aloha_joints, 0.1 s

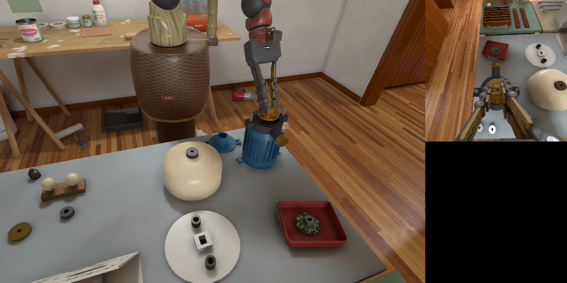R joints -39 5 36 105 -88 12 -73, 538 343 216, 53 17 -83, 30 -95 -1, 19. Torso joints 259. Base. Camera 1147 142 583, -76 5 -64, 4 100 3
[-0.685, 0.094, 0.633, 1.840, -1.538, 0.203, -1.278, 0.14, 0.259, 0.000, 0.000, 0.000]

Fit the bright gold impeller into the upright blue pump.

[-0.687, 0.083, 0.670, 1.816, -1.561, 0.204, -1.254, 0.06, 0.259, 0.000, 0.000, 0.000]
